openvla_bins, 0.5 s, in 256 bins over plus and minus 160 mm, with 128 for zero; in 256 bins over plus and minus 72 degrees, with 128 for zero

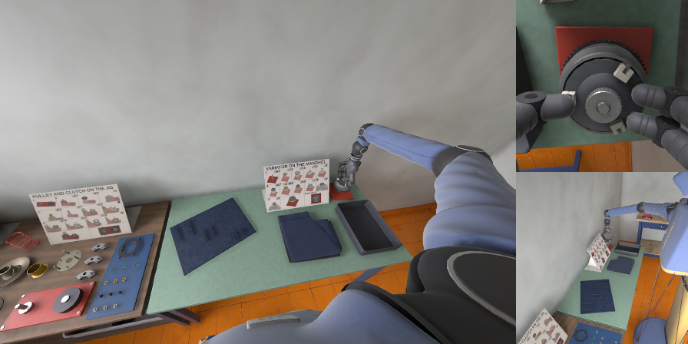R 574 52 1142, 1 73 68, 0 -68 73, 51, tips 0 -37 160, 15 37 162, -15 36 162. Base. Camera 1734, -1 -72 -69

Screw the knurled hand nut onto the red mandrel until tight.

127 90 92 128 128 128 83 128 129 128 128 128 128 128 128 128 128 128 128
